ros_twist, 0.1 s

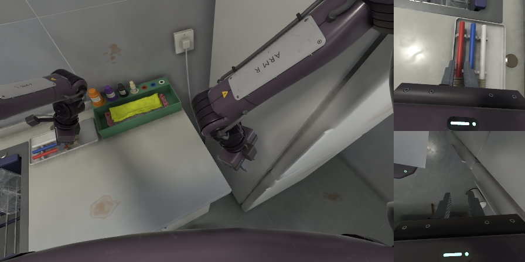R 363 -171 128, -8 -47 -88, 75 -61 26, 32. L 505 492 44, -18 55 -82, 91 40 7, 17. Base. Camera 128 -1 658, 56 -3 -83, -5 -100 0

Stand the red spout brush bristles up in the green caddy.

right_twist: {linear: {x: 0.000, y: 0.000, z: 0.000}, angular: {x: 0.00, y: 0.00, z: 0.00}}
right_gripper: {position: 0.032}
left_twist: {linear: {x: -0.002, y: 0.014, z: -0.020}, angular: {x: 0.00, y: 0.00, z: 0.00}}
left_gripper: {position: 0.017}
cmd_vel: {linear: {x: 0.000, y: 0.000}, angular: {z: 0.00}}
